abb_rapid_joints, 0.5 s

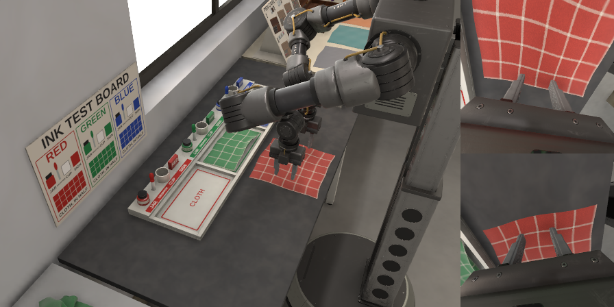R joints 64 10 -118 109 -68 -35 102, 303 -95 39, 0 0 -100, -100 5 0, 50. L joints 64 10 -117 108 -67 -34 95, 313 94 40, 0 0 -100, -100 5 0, 50. Torso joints 875. Base. Camera 67 1193 1075, 29 -70 -65, -92 -38 0
T_ROB_R: MoveAbsJ [64.0,9.7,-117.6,109.1,-67.8,-34.6,101.8], vmax, fine, tool0;
T_ROB_R: g_MoveTo 49.9;
T_ROB_L: MoveAbsJ [64.5,9.9,-117.0,107.9,-67.4,-33.5,94.5], vmax, fine, tool0;
T_ROB_L: g_MoveTo 49.6;
Set_torso [875.3];
Set_base [0.0,0.0,0.0];

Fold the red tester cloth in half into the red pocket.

T_ROB_R: MoveAbsJ [63.6,9.7,-117.8,108.9,-67.6,-35.1,101.6], vmax, fine, tool0;
T_ROB_L: MoveAbsJ [64.1,9.9,-117.1,107.5,-67.0,-33.9,94.0], vmax, fine, tool0;
